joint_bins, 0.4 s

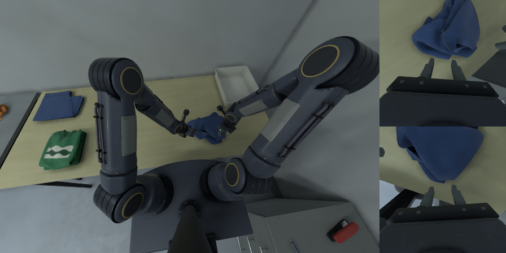R joints 10 28 -1 132 -57 22 14, 331 -252 133, 5 0 -100, 47 -88 2, 44. L joints -32 56 -4 121 -21 -12 10, 372 -72 107, 21 -45 -87, -64 -73 23, 43. Torso joints 578. Base. Head -8 62. Camera 37 -10 813, 47 -6 -88, -14 -99 0

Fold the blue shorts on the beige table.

84 158 69 134 93 81 220 91 92 147 106 119 140 127 123 100 128 128 128 128 128 128
